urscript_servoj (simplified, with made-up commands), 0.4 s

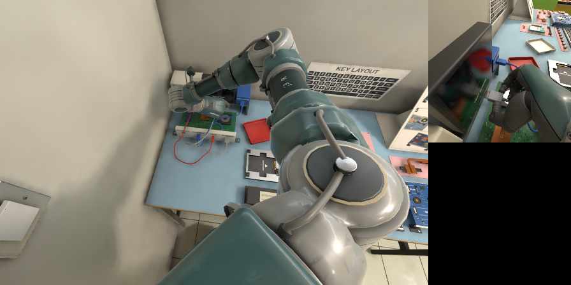R joints 73 45 -114 82 57 -97 -161, 498 -403 83, 33 -43 -84, -76 -65 4, 7, tips 19 30 107, 18 61 109, 7 44 67, -10 42 59, -22 41 54. Torso joints 809. Base. Head -40 60. Camera 104 -48 713, 37 -32 -87, -65 -76 0
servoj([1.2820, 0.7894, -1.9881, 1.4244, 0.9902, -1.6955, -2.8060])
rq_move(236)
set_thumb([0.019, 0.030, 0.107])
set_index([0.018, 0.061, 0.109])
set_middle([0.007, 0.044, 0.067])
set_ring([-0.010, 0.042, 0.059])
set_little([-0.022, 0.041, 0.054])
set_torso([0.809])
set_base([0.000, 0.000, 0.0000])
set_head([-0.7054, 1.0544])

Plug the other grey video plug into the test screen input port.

servoj([1.2838, 0.7851, -1.9915, 1.3985, 0.9848, -1.6864, -2.8344])
rq_move(255)
set_thumb([0.019, 0.032, 0.106])
set_index([0.019, 0.055, 0.106])
set_little([-0.021, 0.041, 0.054])
set_head([-0.7070, 1.0514])
